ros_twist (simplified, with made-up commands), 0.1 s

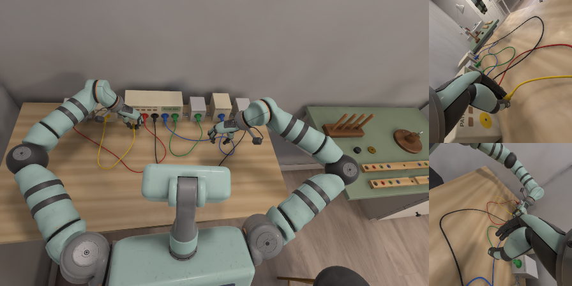R 488 -163 962, 0 0 -100, 24 97 0, 26, tips 13 20 104, 18 59 105, 4 59 105. L 639 140 850, -1 0 -100, 0 100 0, 6, tips 12 -30 104, 16 -48 105, 3 -48 105. Base. Camera 33 60 1653, 53 -24 -81, -15 -97 19

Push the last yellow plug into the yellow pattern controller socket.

right_twist: {linear: {x: 0.000, y: 0.000, z: 0.000}, angular: {x: 0.00, y: 0.00, z: 0.00}}
right_gripper: {position: 0.027}
right_thumb: {thumb_x: 0.000, thumb_y: 0.000, thumb_z: 0.000}
right_index: {index_x: 0.000, index_y: 0.000, index_z: 0.000}
right_middle: {middle_x: 0.000, middle_y: 0.000, middle_z: 0.000}
left_twist: {linear: {x: 0.000, y: 0.000, z: 0.000}, angular: {x: 0.00, y: 0.00, z: 0.00}}
left_gripper: {position: 0.000}
left_thumb: {thumb_x: 0.000, thumb_y: 0.000, thumb_z: 0.000}
left_index: {index_x: 0.000, index_y: 0.000, index_z: 0.000}
left_middle: {middle_x: 0.000, middle_y: 0.000, middle_z: 0.000}
cmd_vel: {linear: {x: 0.000, y: 0.000}, angular: {z: 0.00}}
